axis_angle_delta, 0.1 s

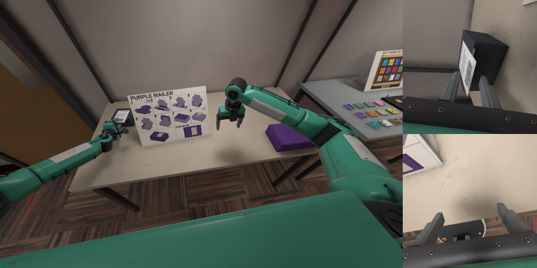R 571 -226 954, 0 0 -100, -2 -100 0, 96. L 801 398 858, 97 2 -26, -26 2 -97, 35. Base. Camera 132 -12 1450, 63 -11 -77, -17 -99 0

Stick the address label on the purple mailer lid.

right position: 0.0 0.0 0.0
left position: 0.0 0.1 0.1; rotation: 0.13 0.24 0.96 0.1; gripper: 0.0
base: 0.0 0.0 0.0
